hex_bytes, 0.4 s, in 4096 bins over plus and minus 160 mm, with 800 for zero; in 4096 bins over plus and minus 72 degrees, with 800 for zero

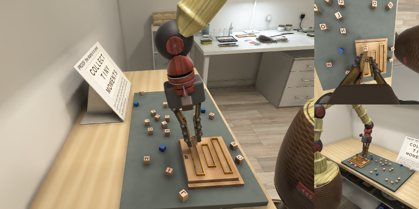R 86 373 423, 20 98 1, 98 -20 3, 15. Camera 472, -2 53 85, 100 5 0

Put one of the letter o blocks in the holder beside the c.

8807BE8C4800800800FFF
